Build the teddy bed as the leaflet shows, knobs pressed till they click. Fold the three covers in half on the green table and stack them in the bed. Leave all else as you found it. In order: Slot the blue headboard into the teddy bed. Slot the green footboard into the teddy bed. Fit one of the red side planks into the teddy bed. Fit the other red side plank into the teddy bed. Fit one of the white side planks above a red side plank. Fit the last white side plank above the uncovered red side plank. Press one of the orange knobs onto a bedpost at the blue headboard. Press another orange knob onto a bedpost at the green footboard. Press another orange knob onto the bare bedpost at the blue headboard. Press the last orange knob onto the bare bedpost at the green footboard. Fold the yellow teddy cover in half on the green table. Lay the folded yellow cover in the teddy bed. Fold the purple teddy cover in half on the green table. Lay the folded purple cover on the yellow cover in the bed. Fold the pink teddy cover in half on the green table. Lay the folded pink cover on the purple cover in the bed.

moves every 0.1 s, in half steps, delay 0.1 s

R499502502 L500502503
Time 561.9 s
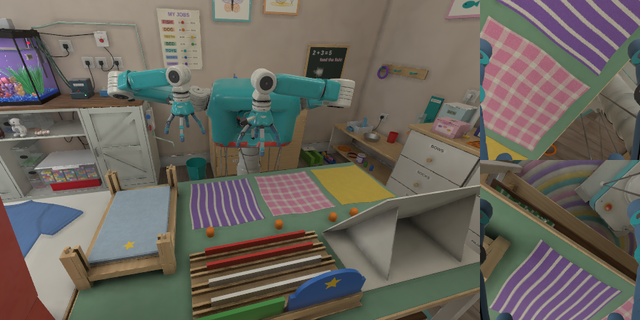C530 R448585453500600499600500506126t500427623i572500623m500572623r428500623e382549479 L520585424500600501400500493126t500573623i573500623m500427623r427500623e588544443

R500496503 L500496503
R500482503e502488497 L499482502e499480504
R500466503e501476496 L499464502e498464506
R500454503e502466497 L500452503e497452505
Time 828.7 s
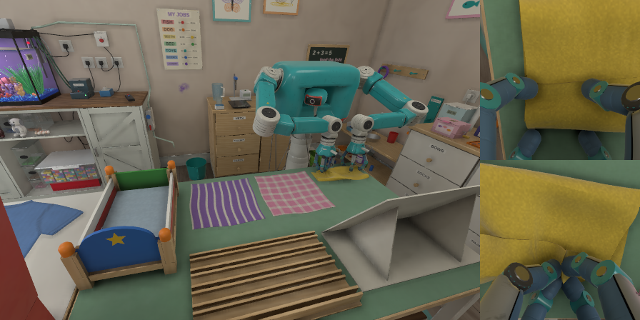C530 R602633462502599490415507552003t500494624i510500624m500510623r493500623e529575455 L640635471502599490448492415050t500531623i532500623m500468623r469500623e708577498

Lt500495500i495500500m500504500
L498500499t500495500i495500500m500504500r505500500
L498500499t500495500i495500500m500504500r505500500
L496502499t500495500i495500500m500504500r505500500
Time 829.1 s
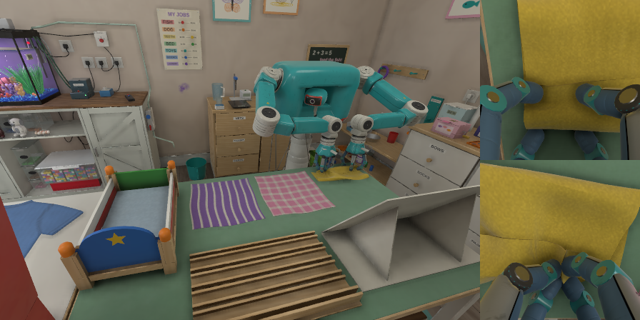C530 R602633462502599490415507552003t500494624i510500624m500510623r493500623e529575455 L640635471502599490448492415040t500525623i526500623m500472623r474500623e707577498

Lt500495500i495500500m500504500r505500500
Lt500495500i495500500m500504500r505500500
L498500499t500495500i495500500m500504500r505500500
Lt500495500i495500500m500504500r505500500
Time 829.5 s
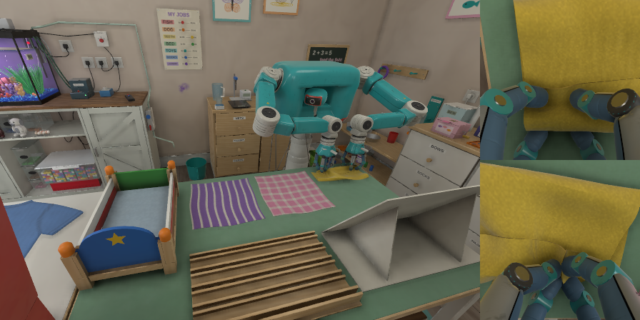C530 R602633462502599490415507552003t500494624i510500624m500510623r493500623e529575455 L639635471502599489448492415030t500519623i521500623m500476623r479500623e707577498

L497502500t500495500i495500500m500504500r505500500
L497502500t500495500i495500500m500504500r505500500
Lt500495500i494500500m500504500r505500500
L497502500t500495500i494500500m500504500r506500500
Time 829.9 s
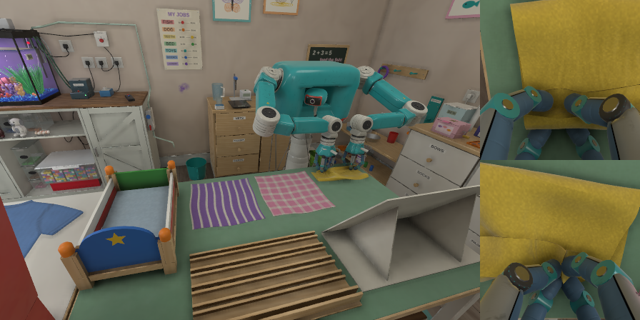C530 R602633462502599490415507552003t500494624i510500624m500510623r493500623e529575455 L639635471502599489448492415020t500514623i516500624m500481623r484500624e706577498

Lt500494499i493500499m500505500r507500499
L498502499t500493499i492500499m500505500r508500499
Lt500498499i496500498m500506500r505500498
Lm500506499
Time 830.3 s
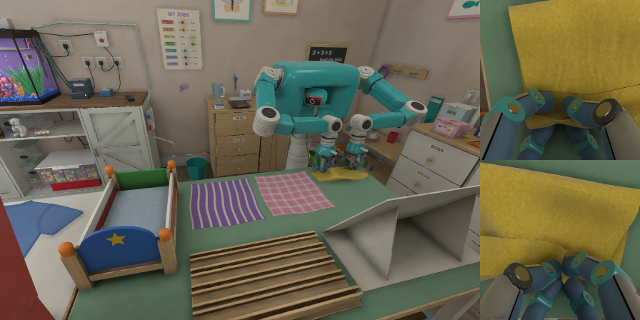C530 R602633462502599490415507552003t500494624i510500624m500510623r493500623e529575455 L639635470502599489448492415013t500510624i514500625m500484624r484500626e706577497

Lm500506500
Lm500506500
Lm500506500
Lm500508499
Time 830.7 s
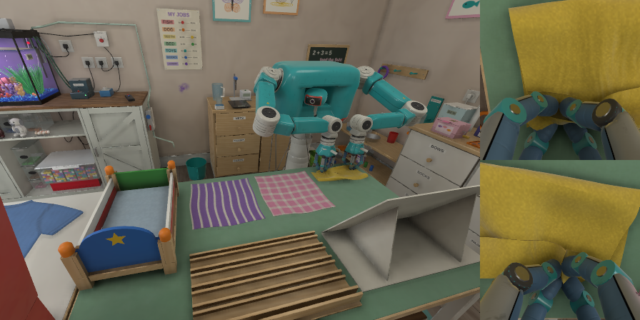C530 R602633462502599490415507552003t500494624i510500624m500510623r493500623e529575455 L638635470502599489447492415008t500509623i511500623m500488624r486500625e706577497

Lm500509500
Lt500493496i490500495m500515493r513500493
Lt500478485i470500477m500532472r533500475
Lt500467471i458500456m500542447r544500453
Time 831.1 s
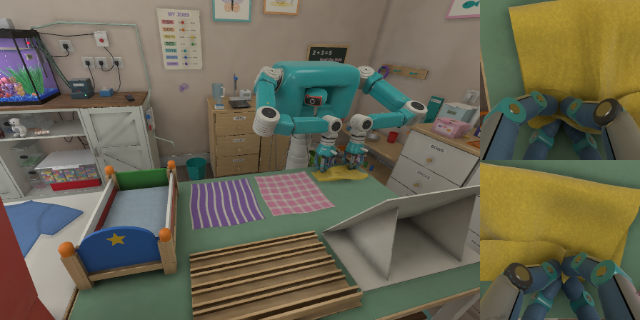C530 R602633462502599490415507552003t500494624i510500624m500510623r493500623e529575455 L638635470502599489447492415004t500510623i511500623m500492626r487500624e706577497

Lt500466466i457500448m500543439r545500445
Lt500468468i459500450m500543441r544500446
Li460500451m500544442r543500447
hold
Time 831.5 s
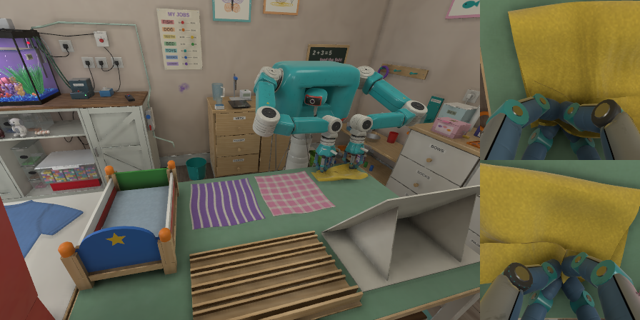C530 R602633462502599490415507552003t500494624i510500624m500510623r493500623e529575455 L638635470502599489448492415000t500506621i508500621m500493624r490500623e706577497

hold
R500502500 L500502503
R498498499 L502496501
R498492496 L503490500
R499484494 L502482497
R499478492 L502476494t500469469
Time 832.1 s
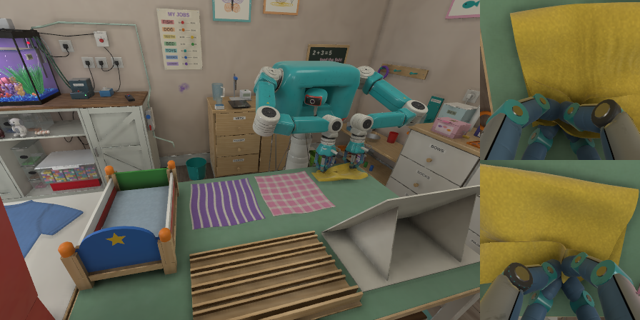C530 R602632461502599490415507552003t500494624i510500624m500510623r493500623e529574455 L639633470502599489448492415000t500506621i508500621m500493624r490500623e706576497

R498474489 L503474492
R500474486 L504474491
R500476486 L505474489503500500500
R500476483502502501500 L506474487
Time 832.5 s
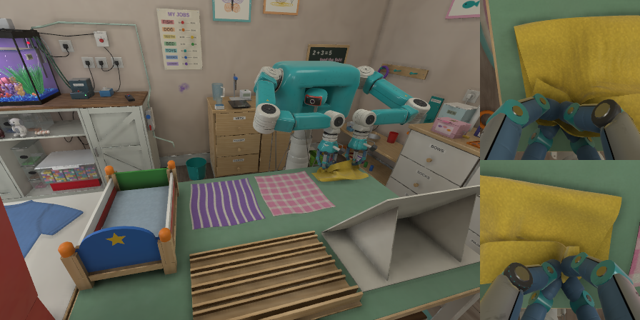C530 R602626459502599490415507552003t500494624i510500624m500510623r493500623e528571454 L639628468502599489448492415000t500506621i508500621m500493624r490500623e706573496

R500478483 L506476485502500501500
R501478481502500501500 L507476483
R501480478 L508476481502500501500
R502480477502500501500 L508478479
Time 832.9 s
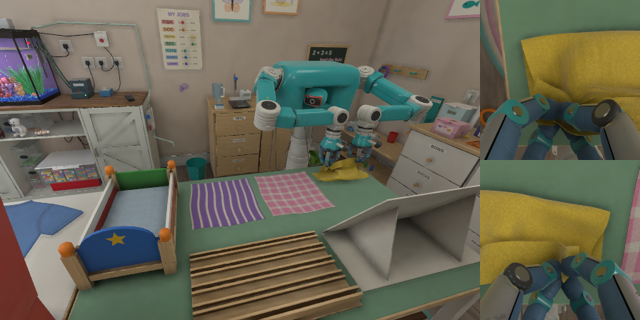C530 R602620455502600491415506552003t500494624i510500624m500510623r493500623e529568453 L640622465502600491448493415000t500506621i508500621m500493624r490500623e707569495

R503482475 L509480477503498500500
R503484475 L509482477
R502486477 L511484478
R500490483502502501500 L509488484
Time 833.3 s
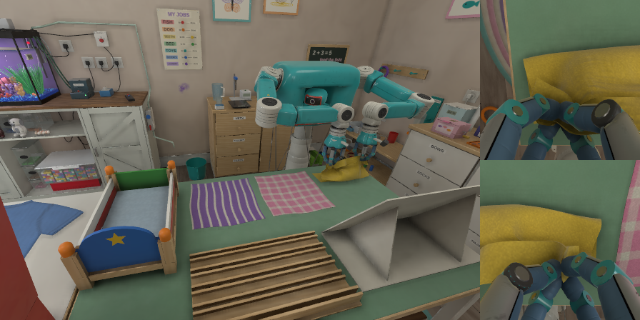C530 R604616450502600492415506552003t500494624i510500624m500510623r493500623e530564452 L641617459502600493448495415000t500506621i508500621m500493624r490500623e706566494

R498494486 L506492487
R497498490 L506496492
hold
hold
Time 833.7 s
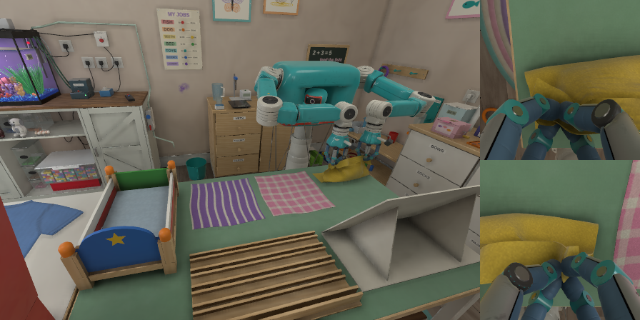C530 R604614447502600493415505552003t500494624i510500624m500510623r493500623e530563452 L642615456502600493448495415000t500506621i508500621m500493624r490500623e706564493

hold
R496502499
R498498496 L504498498502500501500
R499494492500500503500 L505494493
R499490487 L505488489503500500500
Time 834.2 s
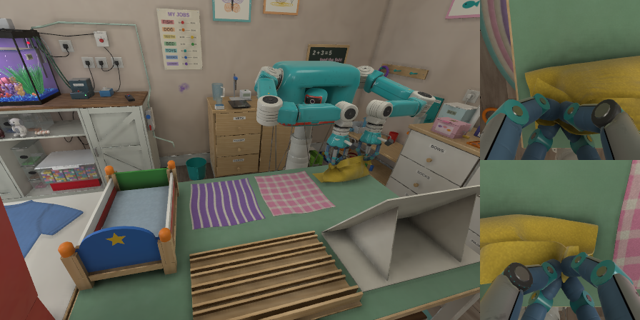C530 R604613447502600493415505552003t500494624i510500624m500510623r493500623e530563451 L642615456501600493448495415000t500506621i508500621m500493624r490500623e706564493

R500484483502500501500 L506482485
R501480478502500501500 L507476480
R503476475503500502500 L508474479503500500500
R503474475 L509474477504500501500
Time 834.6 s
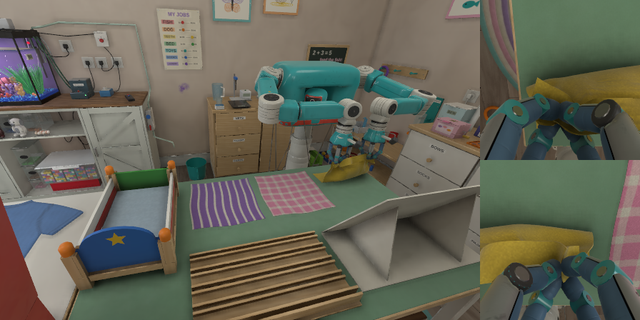C530 R605609443502600495415504552003t500494624i510500624m500510623r493500623e531560451 L643611452501600494448496415000t500506621i508500621m500493624r490500623e704561492

R503474475 L508472474
R504474473503500502500 L507472476502502501500
R504476473 L507474476504500501500
R504474473 L507474476504500501500
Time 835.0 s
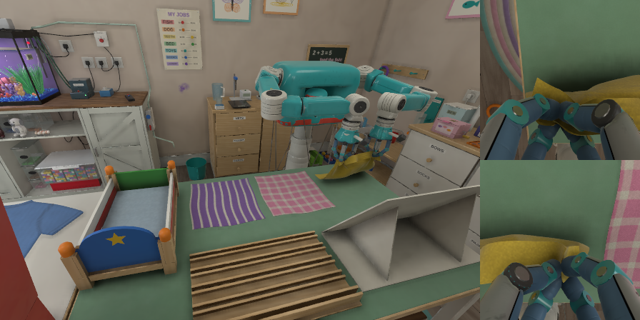C530 R607603438501600497414502552003t500494624i510500624m500510623r493500623e534556450 L644605447501600497448498415000t500506621i508500621m500493624r490500623e703557490

R503476475502500501500 L507474476
R503478478503500502500 L507474480502500501500
R503480482 L505480482
R500486486 L505484486503500500500
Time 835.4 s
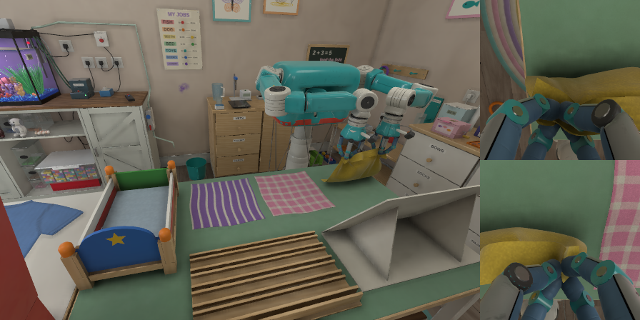C530 R608597432500600499414501552003t500494624i510500623m500510623r493500623e537553450 L645599442500600499448499415000t500506621i508500621m500493624r490500623e700554489

R500490490 L503490492
R499496494 L502494497
hold
hold
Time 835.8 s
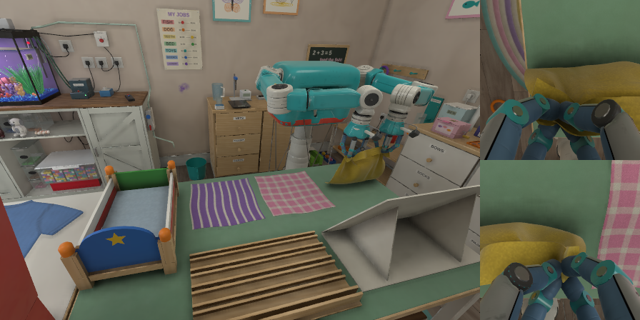C530 R609595430500600499414500551003t500494624i510500623m500510623r493500623e539551450 L646596439500600501448501415000t500506621i508500621m500493624r490500623e698552488

L502502501
R497502500
R498498499 L502498497497500500500
R499494494497502500500 L502492494496500499500
R500486490494502501500 L504484491494500498500
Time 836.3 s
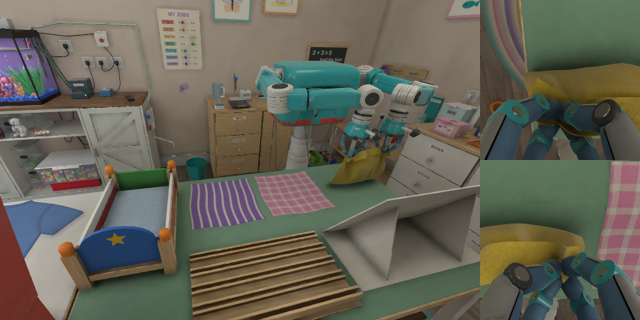C530 R609594430500600499414500552003t500494624i510500623m500510623r493500623e539551450 L646596438500600500448500415000t500506621i508500621m500493624r490500623e698551488

R500480486493500500500 L504480488494500498500
R503476482491500499500 L506476485491500499500
R504474481490502498500 L505472482490500498500
R504470481490502498500 L505468479490500498500
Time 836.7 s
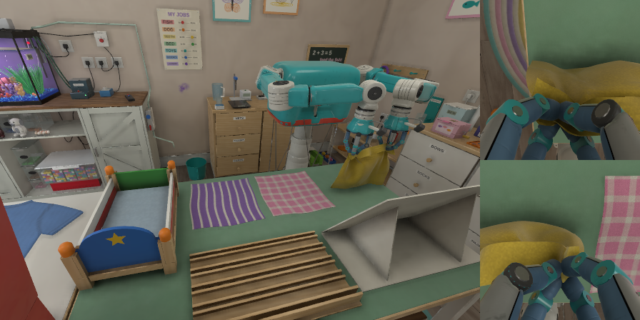C530 R610589426501600494415504552003t500494624i510500623m500510623r493500623e540548450 L647591435501600494447496415000t500506621i508500621m500493624r490500623e698549487

R502470480490500498500 L505470479490500498500
R503470478490500498500 L504470481488500496500
R504472481490500498500 L505472482490498498500
R504474483490500498500 L504474483490498498500
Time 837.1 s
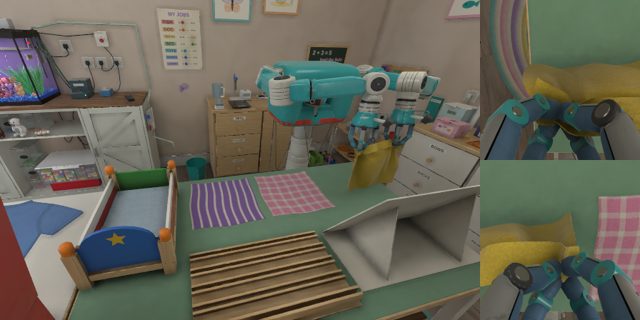C530 R611582421503599486415510552003t500494624i510500624m500510623r493500623e540544450 L648584430504599486447490416000t500506621i508500621m500493624r490500623e697544487

R503478485491502499500 L503476485491500499500
R502484490494502498500 L502482490493500500500
R502490494496500499500 L502488494
hold
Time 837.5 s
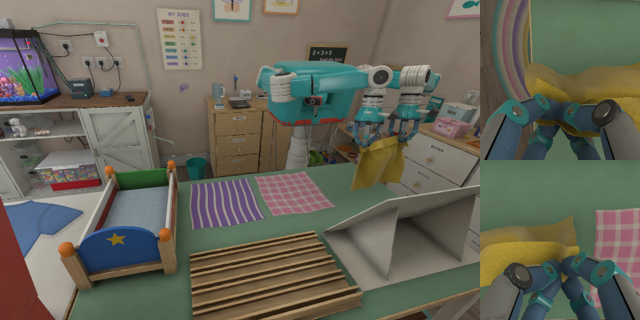C530 R612578418504598481415514552003t500494624i510500624m500510623r493500623e541541450 L649579427505598481448486416000t500506621i508500621m500493624r491500623e696541487

L499500502498502499500
hold
hold
hold
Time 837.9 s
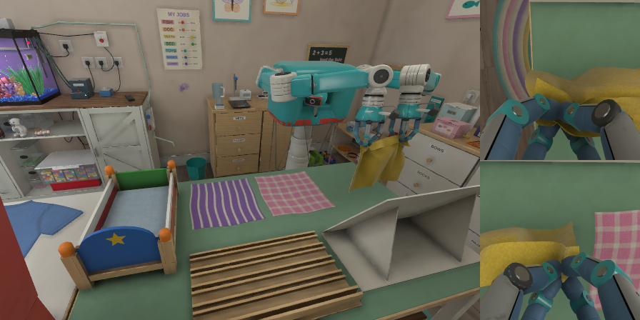C530 R612577418504598480415514551003t500494624i510500624m500510623r493500623e541540450 L648579426505598480447485416000t500506621i508500621m500493624r491500623e696541487

R499500502
hold
hold
hold
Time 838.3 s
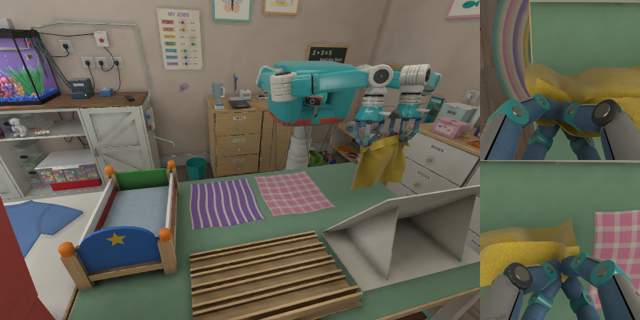C530 R612577418504598480415514551003t500494624i510500623m500510623r493500623e541540450 L648579426505598480447485416000t500506621i508500621m500493624r491500623e696541487

hold
hold
hold
hold
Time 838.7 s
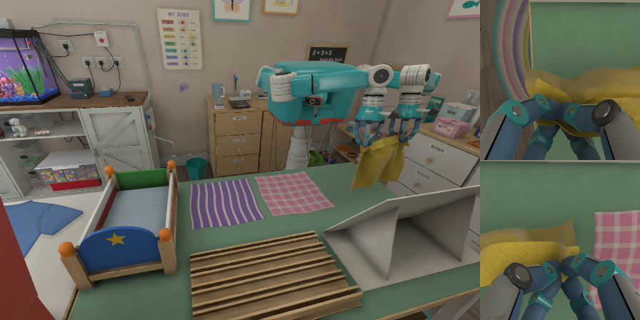C530 R612577418504598480415514551003t500494624i510500624m500510623r493500623e541540450 L648579426505598480447485416000t500506621i508500621m500493624r491500623e696541487

hold
hold
hold
hold
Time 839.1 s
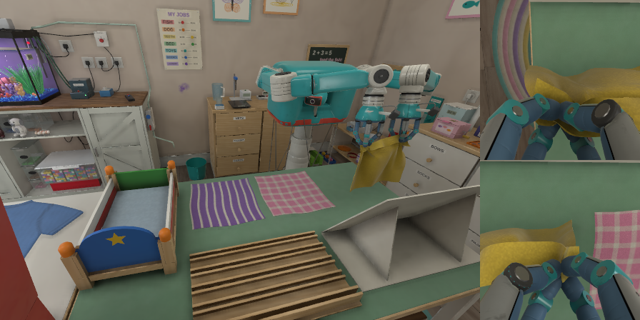C530 R612577418504598480415514551003t500494624i510500623m500510623r493500623e541540450 L648579426505598480447485416000t500506621i508500621m500493624r491500623e696541487

hold
hold
hold
hold
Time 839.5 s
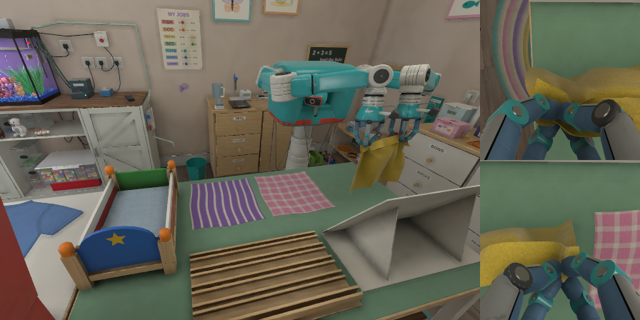C530 R612577418504598480415514551003t500494624i510500624m500510623r493500623e541540450 L648579426505598480447485416000t500506621i508500621m500493624r491500623e696541487

hold
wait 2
R499506504 L499504504
R500510507 L500508507
R498516510 L498514510
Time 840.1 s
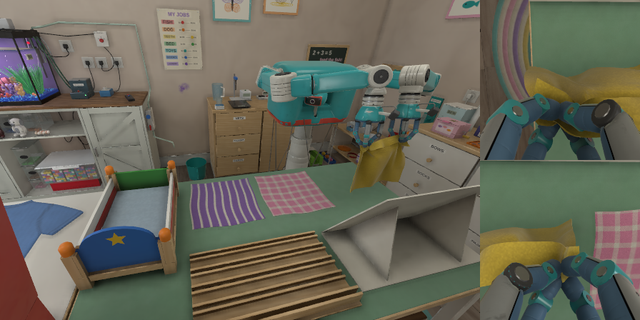C530 R612578418504598480415514551003t500494624i510500623m500510623r493500623e541541450 L648579427505598480447485416000t500506621i508500621m500493624r491500623e696541487

R497520515 L495520514
R495522518498500499500 L495524518
R495524521498498499500 L495524521499498502500
R495524524 L495522521
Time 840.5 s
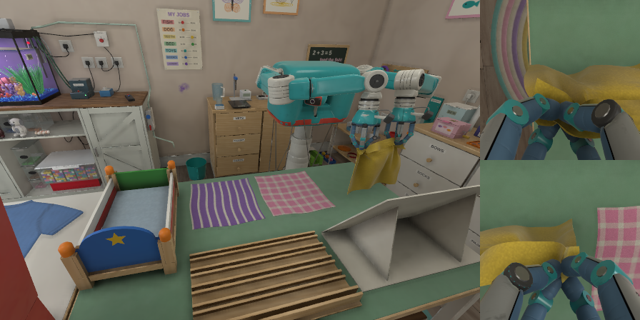C530 R611582421505598479415515551003t500494624i510500623m500510623r493500623e539543450 L647584430505598480447485416000t500506621i508500621m500493624r491500623e698543487

R495522524 L494522523
R494522525 L494522525
R493522527 L493522527
R494520525 L494520525
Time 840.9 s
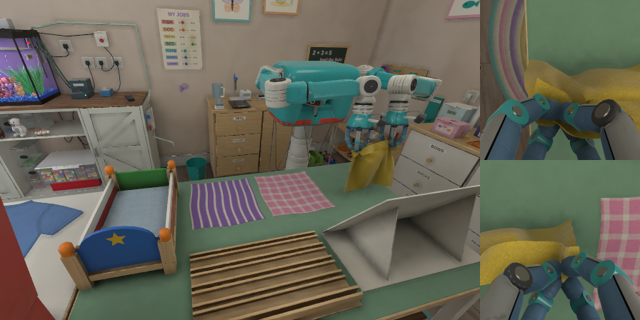C530 R610587426505598479415515550003t500494624i510500623m500510623r493500623e537546450 L646588435504598480448485416000t500506621i508500621m500493624r491500623e701546488

R493520524 L494522525
R493522524 L494522525
R493522524 L495522524
R495522524 L495522524
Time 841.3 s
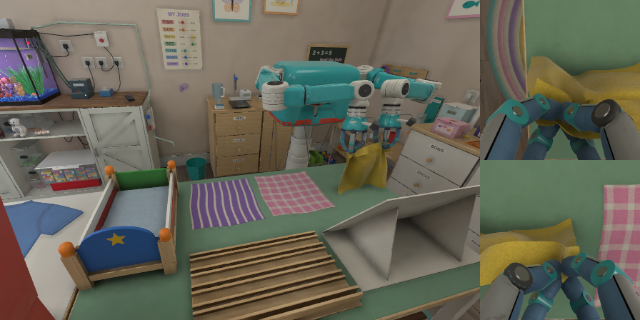C530 R609591431505598479415515550003t500494624i510500623m500510623r493500623e534548450 L645593440504598479448485416000t500506621i508500621m500493624r491500623e703549489

R495522524 L495522524
R493524524 L494522523
R493524524 L493524524
R495524524 L493524524
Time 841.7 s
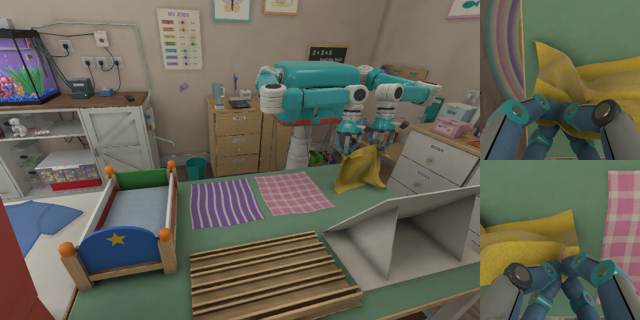C530 R607596436505598479415515550003t500494624i510500623m500510623r493500623e532551450 L644597444504598479448485416000t500506621i508500621m500493624r491500623e704552490

R495522524 L495522524
R494522523 L497524522
R494524523 L494524523
R494526523 L494524523
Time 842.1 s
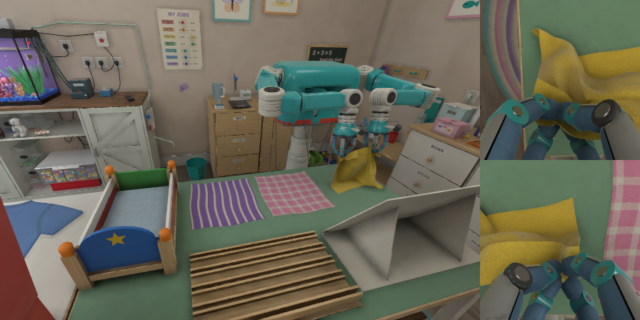C530 R606601441505598479415515550003t500494624i510500623m500510623r493500623e531554450 L643603449504598479448485416000t500506621i508500621m500493624r491500623e705555491

R494524523 L494524523
R494524523 L495524521
R494524523 L494524523
R494524523 L494526523
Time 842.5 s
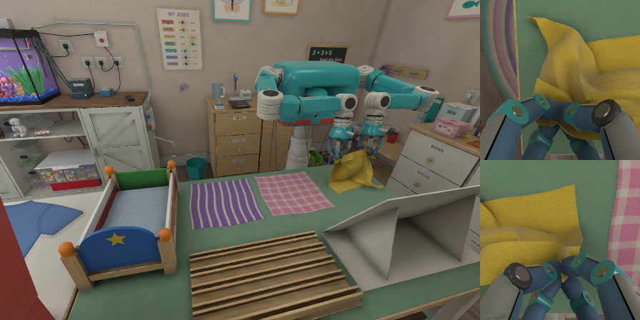C530 R605606445505598479415515550003t500494624i510500623m500510623r493500623e530557451 L642607454504598479448485416000t500506621i508500621m500493624r491500623e706558492

R495524521 L495526521
R496524519 L496522519
R497520518 L497518518
R497516515 L498516513
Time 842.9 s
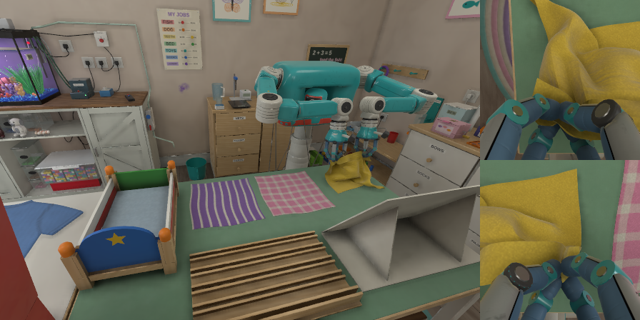C530 R604611449505598479415515550003t500494624i510500623m500510623r493500623e529560451 L641612458504598479448485416000t500506621i508500621m500493624r491500623e706561493

R498512510 L499512509
L498506506
hold
hold
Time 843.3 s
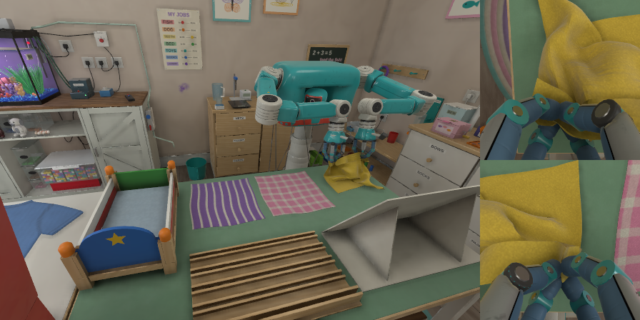C530 R604613451505598479415515550003t500494624i510500623m500510623r493500623e529562451 L640614459504598480448485416000t500506621i508500621m500493624r491500623e706563493

hold
R500504497 L501504498498500499500
R499508494498500499500 L502508494497500498500
R501512491496500499500 L501512491497500498500
R502516490494500498500 L504516488494500498500
